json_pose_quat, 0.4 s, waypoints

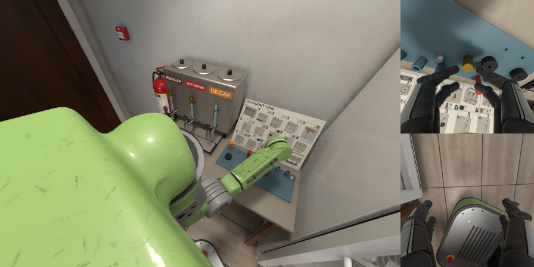R 224 -234 436, -3 -15 -99, -89 -45 9, 126, tips 18 -74 147, 18 74 147, -18 74 147, -18 -74 147. L 569 269 838, 26 27 -93, -74 68 -1, 30, tips 18 23 147, 18 -23 147, -18 -23 146, -18 23 146. Base. Head 58 46. Camera 74 69 1501, 37 59 -72, 85 -53 0
{"right": {"position": [0.224, -0.234, 0.436], "rotation": [0.071, 0.851, -0.520, 0.026], "gripper": 0.126, "thumb": [0.018, -0.074, 0.147], "index": [0.018, 0.074, 0.147], "middle": [-0.018, 0.074, 0.147], "ring": [-0.018, -0.074, 0.147]}, "left": {"position": [0.569, 0.269, 0.838], "rotation": [0.177, -0.396, 0.898, 0.075], "gripper": 0.030, "thumb": [0.018, 0.023, 0.147], "index": [0.018, -0.023, 0.147], "middle": [-0.018, -0.023, 0.146], "ring": [-0.018, 0.023, 0.146]}, "base": [0.000, 0.000, 0.000], "head": [1.017, 0.797]}

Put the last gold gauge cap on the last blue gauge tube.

{"right": {"rotation": [0.071, 0.851, -0.520, 0.027]}, "left": {"position": [0.569, 0.270, 0.809], "gripper": 0.024, "thumb": [0.018, 0.021, 0.146], "index": [0.018, -0.019, 0.146], "middle": [-0.018, -0.019, 0.146], "ring": [-0.018, 0.019, 0.146]}}
